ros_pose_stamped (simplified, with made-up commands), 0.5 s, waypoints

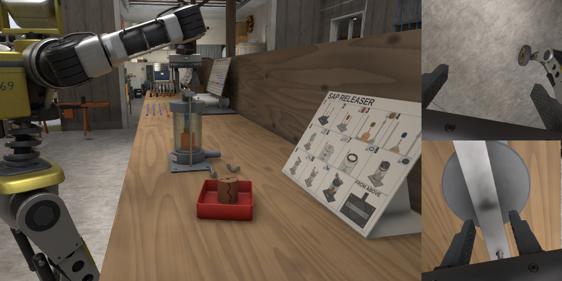R 486 -113 267, 0 0 -100, -83 56 0, 46. L 160 553 252, 0 0 -100, 0 -100 0, 110. Base. Camera -244 -986 342, 68 70 -23, 71 -70 -1
right_pose: {position: {x: 0.4861, y: -0.1129, z: 0.2668}, orientation: {x: -0.467, y: 0.884, z: -0.001, w: 0.000}}
right_gripper: {position: 0.0455}
left_pose: {position: {x: 0.1601, y: 0.5534, z: 0.2518}, orientation: {x: -1.000, y: 0.000, z: 0.000, w: 0.000}}
left_gripper: {position: 0.1100}
base: {forward: 0.0000, left: 0.0000, turn_left: 0.000}

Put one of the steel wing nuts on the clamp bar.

right_pose: {position: {x: 0.4801, y: -0.1219, z: 0.3000}, orientation: {x: -0.471, y: 0.882, z: -0.001, w: 0.000}}
base: {forward: -0.0001, left: -0.0001, turn_left: 0.000}
